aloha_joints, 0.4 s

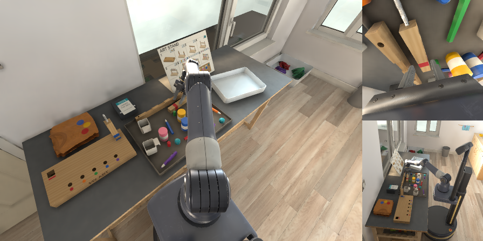R joints 30 85 23 21 94 44, 614 -229 61, -12 49 -86, -97 -23 0, 43. Torso joints 527. Base. Camera 5 114 784, 51 -31 -80, -52 -86 0
[0.529, 1.476, 0.408, 0.374, 1.634, 0.764, 0.39, 0.527, 0.000, 0.000, 0.000]

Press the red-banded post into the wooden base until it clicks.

[0.530, 1.543, 0.366, 0.374, 1.610, 0.754, 0.39, 0.527, 0.000, 0.000, 0.000]
